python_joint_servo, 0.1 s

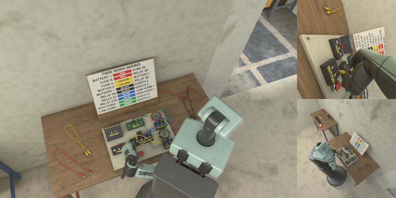R joints -120 -7 118 -54 -102 25, 80 356 75, 56 -17 -81, 38 92 7, 0, tips 22 42 129, 25 65 131, 8 54 75, -13 52 67. Torso joints 690. Base. Camera -411 11 1574, 49 26 -83, 51 -86 3
arm.servo_j([-2.101, -0.121, 2.060, -0.951, -1.777, 0.439])
arm.gripper.move(0.000)
arm.move_thumb(0.022, 0.042, 0.129)
arm.move_index(0.025, 0.065, 0.131)
arm.move_middle(0.008, 0.054, 0.075)
arm.move_ring(-0.013, 0.052, 0.067)
torso.move(0.690)
base.move(0.000, 0.000, 0.000)

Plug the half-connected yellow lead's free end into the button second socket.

arm.servo_j([-2.114, -0.108, 2.019, -0.991, -1.788, 0.424])
arm.move_thumb(0.023, 0.047, 0.127)
arm.move_index(0.026, 0.060, 0.128)
